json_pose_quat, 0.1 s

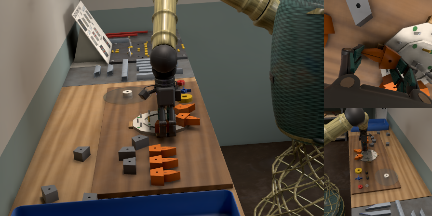R 576 183 47, 2 0 -100, 5 -100 0, 80. Camera 558 1701 704, 2 -93 -36, -100 0 -6
{"arm": {"position": [0.576, 0.183, 0.047], "rotation": [0.002, 1.000, 0.026, 0.008], "gripper": 0.080}}

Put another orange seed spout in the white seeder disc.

{"arm": {"position": [0.576, 0.184, 0.047], "gripper": 0.091}}
